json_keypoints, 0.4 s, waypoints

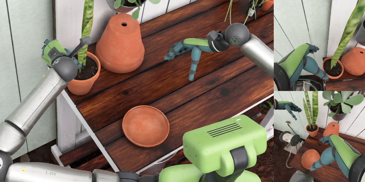R 504 56 329, -43 36 -83, 77 62 -13, 96, tips 15 -12 123, 21 106 124, 4 106 125, -13 107 122, -28 104 102. L 535 429 303, 48 -30 -82, -65 -75 -11, 96, tips 15 12 123, 21 -106 124, 4 -106 125, -13 -107 122, -28 -104 102. Camera -432 336 1493, 57 -10 -81, 1 -99 13
{"right": {"points": [555.9, 12.7, 428.1, 459.3, 19.3, 336.5, 548.5, 91.8, 321.0], "thumb": [14.9, -12.0, 123.1], "index": [21.1, 105.6, 124.2], "middle": [4.0, 106.3, 125.3], "ring": [-12.5, 106.7, 121.6], "little": [-28.1, 104.4, 102.2]}, "left": {"points": [476.5, 465.8, 400.9, 496.9, 385.7, 296.4, 572.4, 472.9, 308.7], "thumb": [15.0, 12.0, 123.1], "index": [21.1, -105.7, 124.2], "middle": [4.0, -106.2, 125.3], "ring": [-12.5, -106.9, 121.5], "little": [-28.2, -104.4, 102.2]}}

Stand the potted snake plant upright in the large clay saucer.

{"right": {"points": [602.9, 34.9, 276.8, 488.5, 63.8, 214.8, 573.9, 141.2, 201.8]}, "left": {"points": [473.7, 479.9, 247.2, 531.8, 381.6, 178.4, 593.6, 479.2, 189.0], "index": [21.1, -105.6, 124.2]}}
